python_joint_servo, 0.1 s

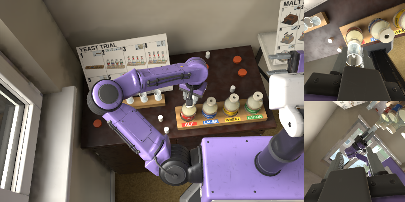R joints 123 52 26 99 59 -79 16, 491 -145 275, -1 100 0, -57 -1 -82, 57. L joints 138 46 46 128 -46 -83 65, 391 177 212, 3 6 -100, -42 -91 -6, 34. Torso joints 745. Base. Camera -134 226 1193, 46 10 -88, 1 -99 -11
right.servo_j([2.152, 0.901, 0.462, 1.734, 1.035, -1.375, 0.284])
right.gripper.move(0.057)
left.servo_j([2.411, 0.803, 0.811, 2.241, -0.805, -1.451, 1.141])
left.gripper.move(0.034)
torso.move(0.745)
base.move(0.000, 0.000, 0.000)

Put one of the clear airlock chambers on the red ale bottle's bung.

right.servo_j([2.153, 0.900, 0.462, 1.734, 1.035, -1.375, 0.285])
left.servo_j([2.413, 0.802, 0.811, 2.241, -0.804, -1.451, 1.141])
left.gripper.move(0.053)
